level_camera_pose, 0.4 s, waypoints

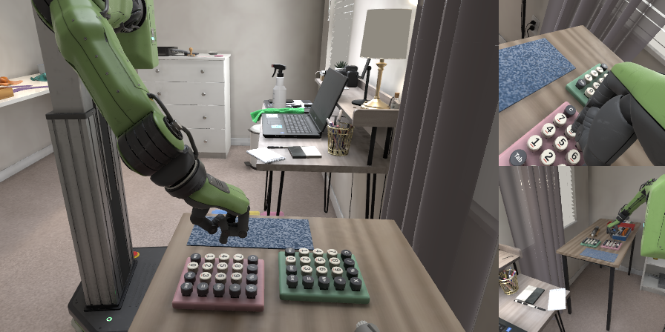R -44 341 516, -4 99 10, 95 0 31, 0, tips 21 44 80, 18 48 125, 6 43 75, -10 40 67. Base. Camera 434, 0 37 93, 100 -1 0
R489585379496599510595500531000t500500500i500500500m500500500r500500500 B500500500

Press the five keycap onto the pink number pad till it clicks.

R489586379496599510595500531000t500501501
